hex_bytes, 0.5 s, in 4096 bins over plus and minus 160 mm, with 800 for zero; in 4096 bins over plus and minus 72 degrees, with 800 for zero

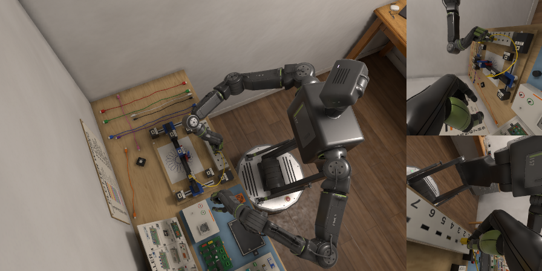R 106 1334 468, 13 82 -56, 99 -7 12, 0, tips 14 41 126, 16 54 126, 6 44 68, -10 41 60, -22 40 54. L 81 1178 184, -66 74 -11, 17 0 -99, 12, tips 15 -28 124, 15 -66 126, 7 -43 74, -10 -40 66, -21 -39 60. Base. Camera 1424, 3 92 38, 100 -3 0

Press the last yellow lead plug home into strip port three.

8097F481579C819768FFF800800800800800800800800800800800800800800800800800800800800800E13800800800800800800800800800800800800800800800800800800
